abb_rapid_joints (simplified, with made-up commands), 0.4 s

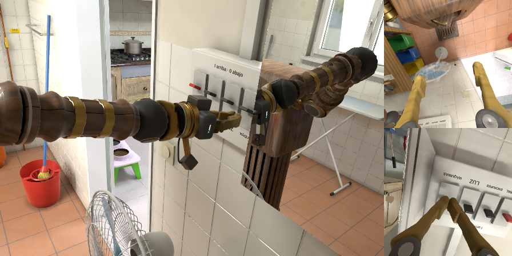R joints 143 35 20 77 14 10 -54, 730 -392 1417, 99 0 -17, 0 100 0, 0. L joints 165 -4 61 59 -13 -109 57, 297 -32 1537, 0 0 -100, 0 100 0, 100. Torso joints 549. Camera 299 -794 1649, 57 71 -41, 80 -60 8
T_ROB_R: MoveAbsJ [142.8,35.3,20.2,77.1,13.8,10.5,-53.6], v10, fine, tool0;
T_ROB_R: g_MoveTo 0.0;
T_ROB_L: MoveAbsJ [165.4,-4.0,61.4,59.3,-12.5,-109.4,56.7], v10, fine, tool0;
T_ROB_L: g_MoveTo 100.0;
Set_torso [549.5];

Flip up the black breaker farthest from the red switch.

T_ROB_R: MoveAbsJ [160.1,44.6,13.0,101.4,14.6,20.1,-59.7], v300, fine, tool0;
T_ROB_R: g_MoveTo 40.0;
T_ROB_L: MoveAbsJ [165.4,-4.0,61.4,59.4,-12.6,-109.3,56.7], v10, fine, tool0;
